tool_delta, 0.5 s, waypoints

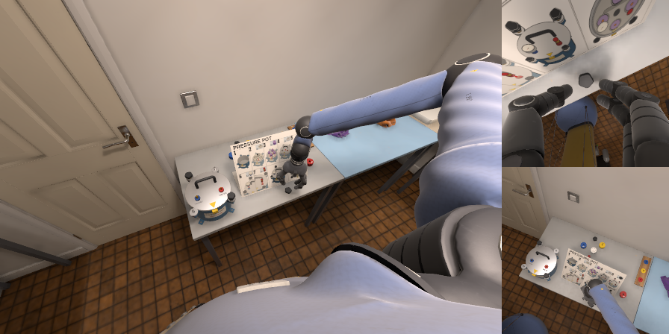R 205 816 558, -1 100 0, 99 1 -16, 44, tips 0 -34 176, 15 33 178, -15 32 178. Base. Head -19 50. Camera 907, 0 77 63, 100 0 0

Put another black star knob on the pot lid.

R501500560500500502500t500500500i500501500m500500500 B500500500 E500500
